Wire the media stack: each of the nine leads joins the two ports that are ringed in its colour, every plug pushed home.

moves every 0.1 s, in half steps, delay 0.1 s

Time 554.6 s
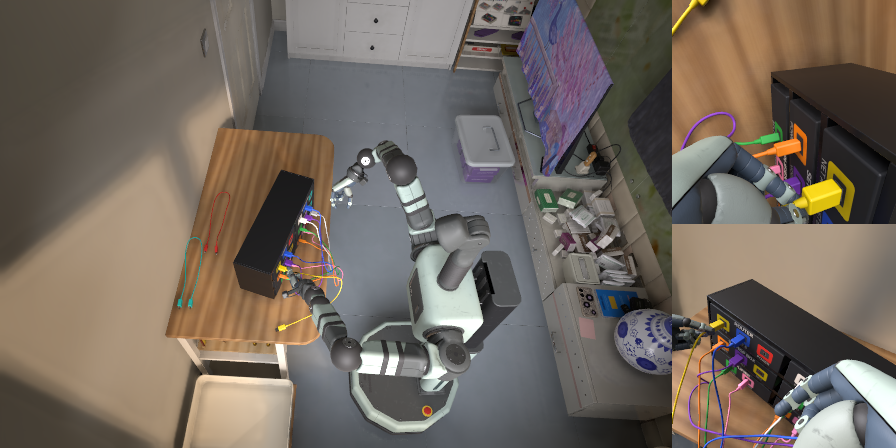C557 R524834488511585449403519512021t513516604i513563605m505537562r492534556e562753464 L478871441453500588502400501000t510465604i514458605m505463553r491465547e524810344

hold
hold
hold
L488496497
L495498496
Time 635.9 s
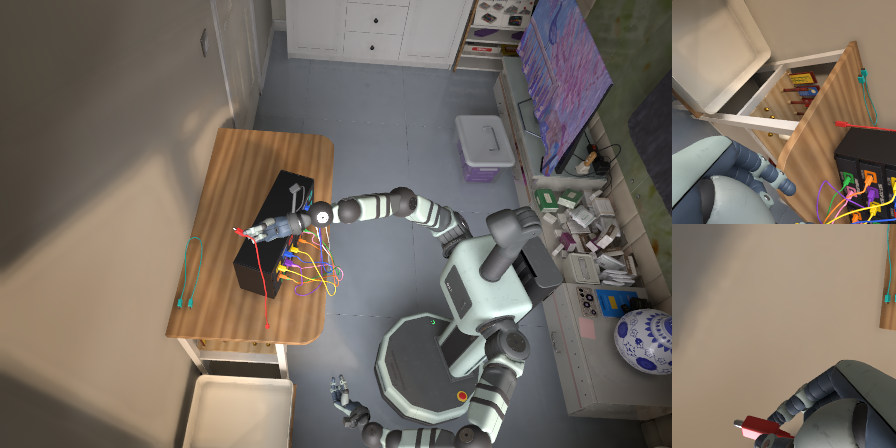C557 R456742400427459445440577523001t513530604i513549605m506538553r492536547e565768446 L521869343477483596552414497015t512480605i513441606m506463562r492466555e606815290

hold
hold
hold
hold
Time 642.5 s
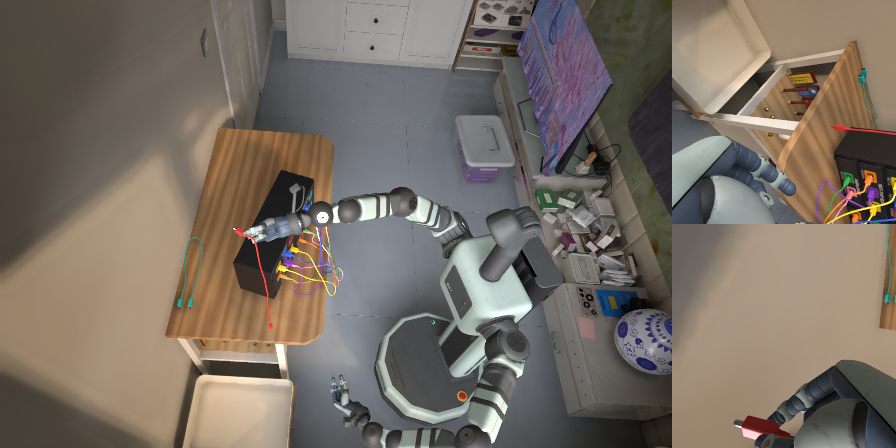C557 R456742400427459445440577523001t513530604i513549605m506538553r492536547e565768446 L521869343477483596552414497015t512480605i513441606m506463562r492466555e606815290

R505508504498494499500
R501516507497490497500
R501524509497488497500
R503532510495484496500
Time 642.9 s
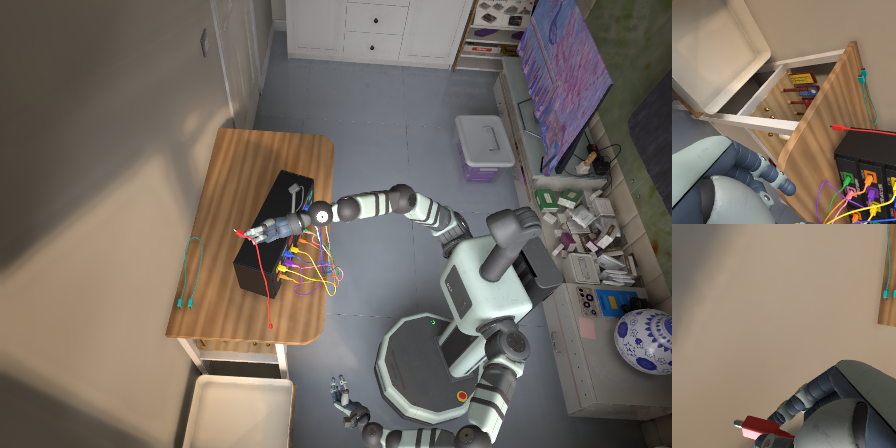C557 R456744400429460443440578519001t513530604i513549605m506538553r492536547e564768450 L522869343477483596552414497015t512480605i513441606m506463562r492466555e606815290

R506534511496482494500
R509536515497482492500
R515534517499482491500
R520532521502482490500
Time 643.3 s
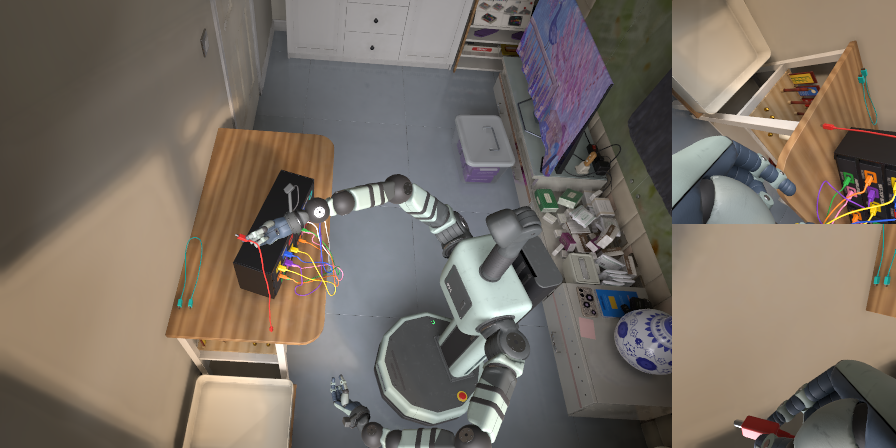C557 R457751402435461435442581510001t513530604i513549605m506538553r492536547e563769460 L521869343477483596552414497015t512480605i513441606m506463562r492466555e606815290

R523530522502484490500
R526528526504488489500
R530526527504490489500
R533528526505492487500
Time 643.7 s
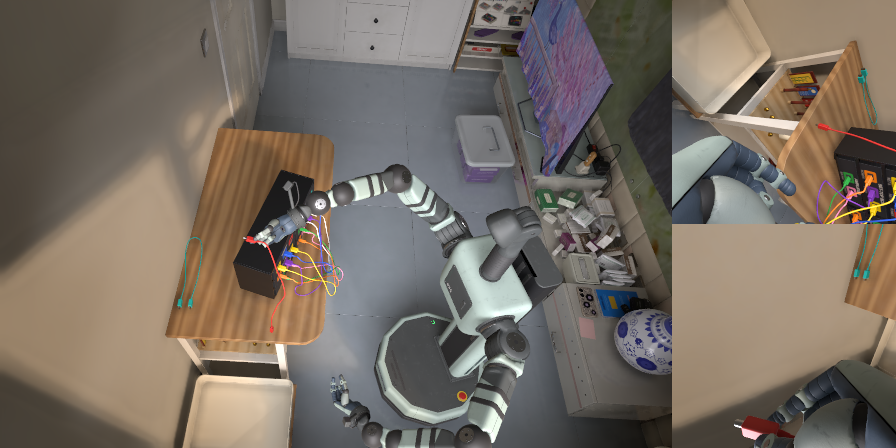C557 R461758406440467428447585505001t513530604i513549605m506538553r492536547e564770471 L521869343477483596552414497015t512480605i513441606m506463562r492466555e606815290

R534526527507494488500
R539526527508496486500
R543526528506498485500
R544528529504500484500
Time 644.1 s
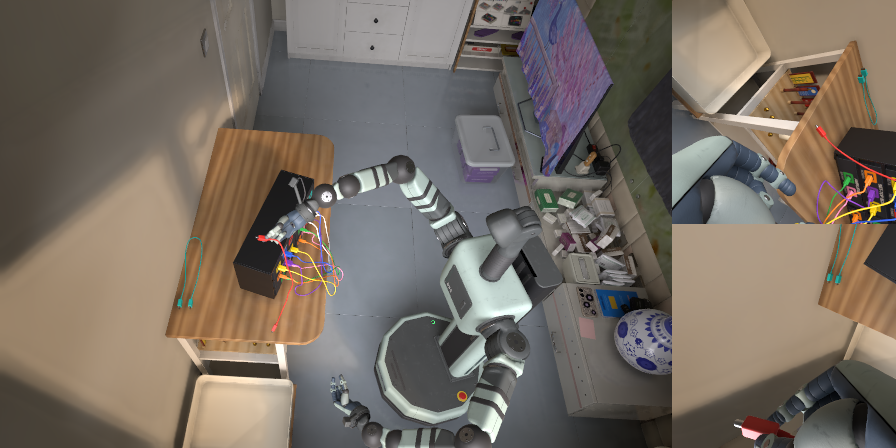C557 R468765411440476423456589507001t513530604i513549605m506538553r492536547e567769480 L521869343477483596552414497015t512480605i513441606m506463562r492466555e606815290

R546528531503500486500
R549530533503500488500
R554534532502500490500
R556538533499498491500
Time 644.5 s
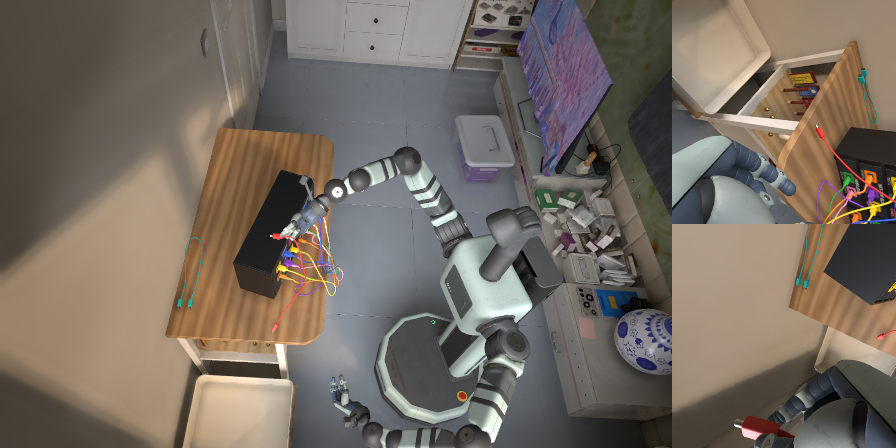C557 R478772417438484423465593509001t513530604i513549605m506538553r492536547e573769489 L521869343477483596552414497015t512480605i513441606m506463562r492466555e606815290

R557540536496498494500
R559546541492496499500
R561550542490492504500
R562554544485490511500e524596585
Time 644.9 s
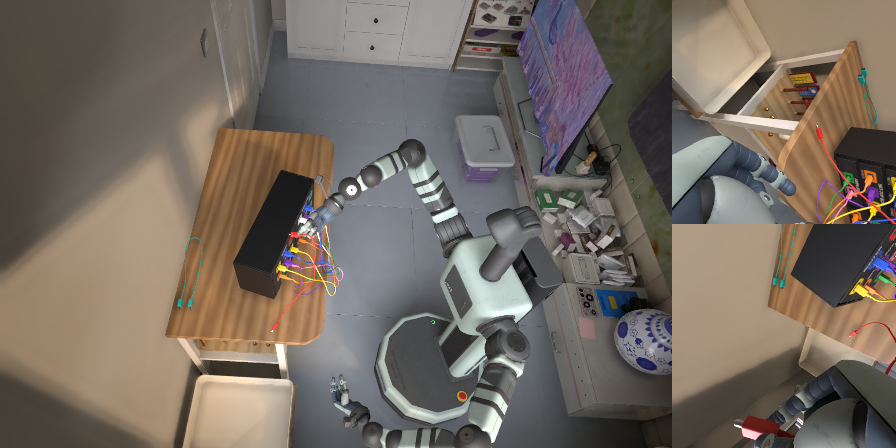C557 R490781425439485422469595506001t513530604i513549605m506538553r492536547e579776503 L521869343477483596552414497015t512480605i513441606m506463562r492466555e606815290

R558554543483488515500e524612579
R536536528489492511500
hold
hold
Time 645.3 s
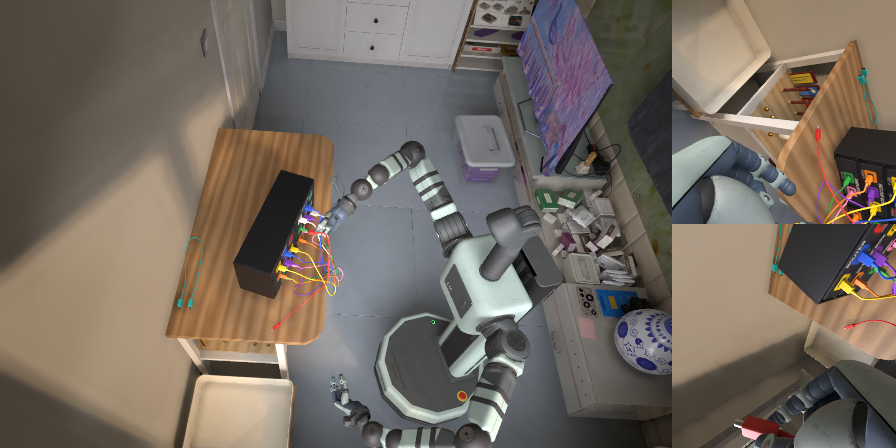C557 R501791434446471421460592494001t513530604i513549605m506538553r492536547e585795519 L521869344477483596552414497015t512480605i513441606m506463562r492466555e606815290

hold
hold
hold
hold
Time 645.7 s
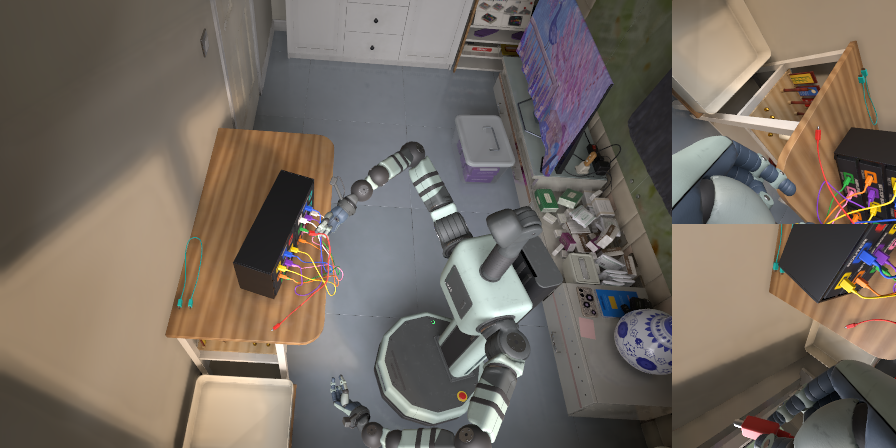C557 R501791433447472420460592494001t513530604i513549605m506538553r492536547e585795519 L521869343477483596552414497015t512480605i513441606m506463562r492466555e606815290

R504498501
hold
hold
hold
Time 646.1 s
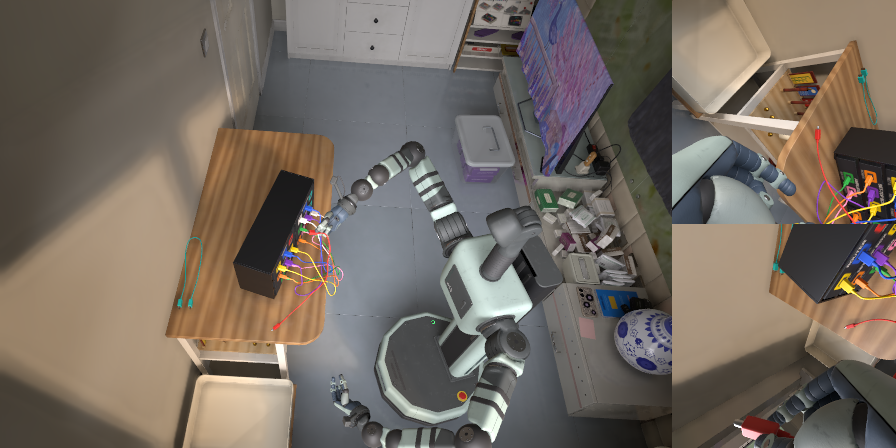C557 R501791433447472420460592494001t513530604i513549605m506538553r492536547e585795519 L521869343477483596552414497015t512480605i513441606m506463562r492466555e606815290

hold
hold
hold
hold
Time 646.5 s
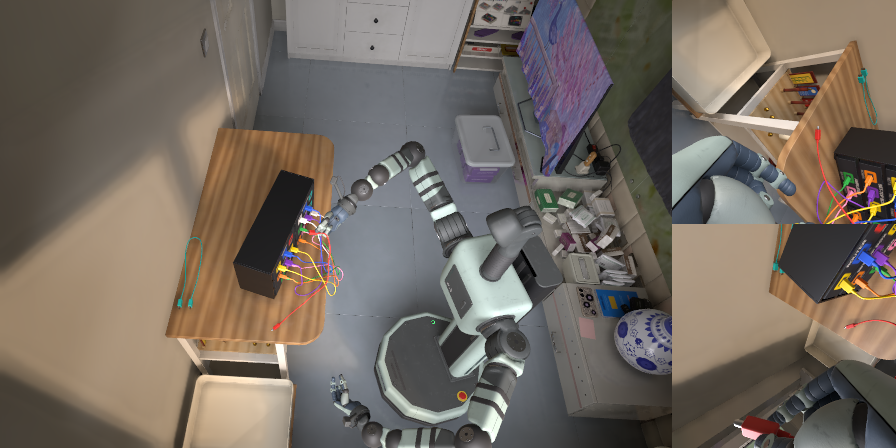C557 R501791433447472420460592494001t513530604i513549605m506538553r492536547e585795519 L521869343477483596552414497015t512480605i513441606m506463562r492466555e606815290

hold
hold
R509508506497498501500
R516518513494496504500
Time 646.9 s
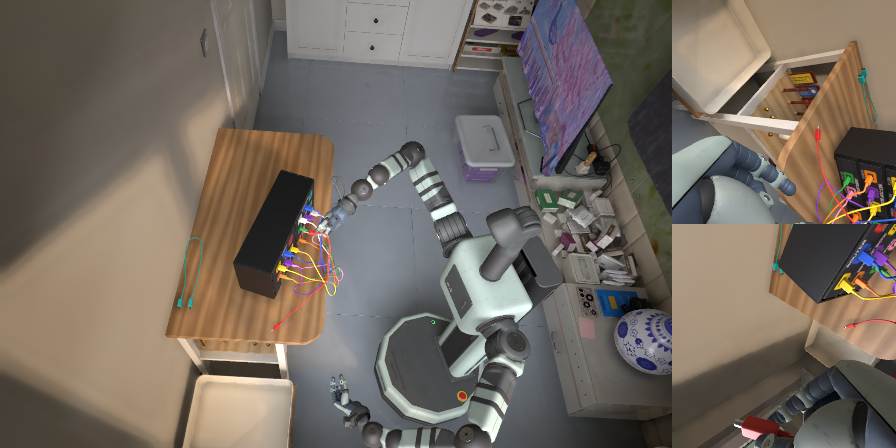C557 R501791433447471420460592494001t513530604i513549605m506538553r492536547e585796520 L521869343477483596552414497015t512480605i513441606m506463562r492466555e606815290

R528534522491492507500
R537548532487490510500
R541562542487488510500
R544570546488488508500
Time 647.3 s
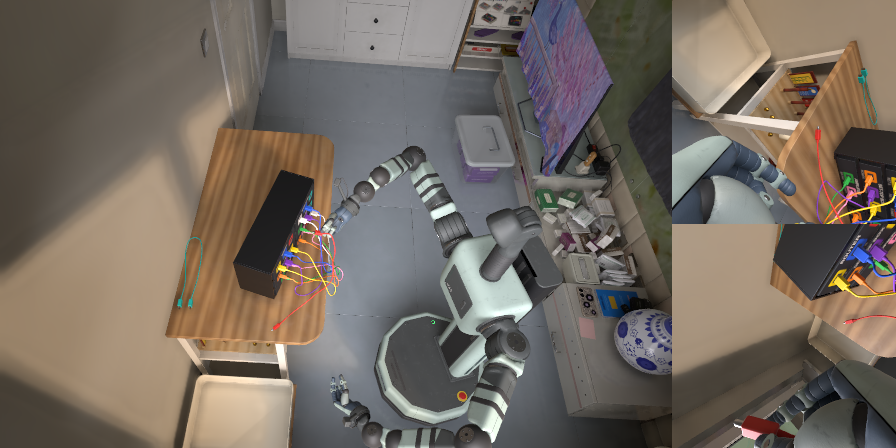C557 R507800439453463420456588484001t513530604i513549605m506538553r492536547e592815526 L521869343477483596552414497015t512480605i513441606m506463562r492466555e606815290

R541576547493492506500e559600513
R538580545500494500500
R529582546507498494500
R521582545512502487500
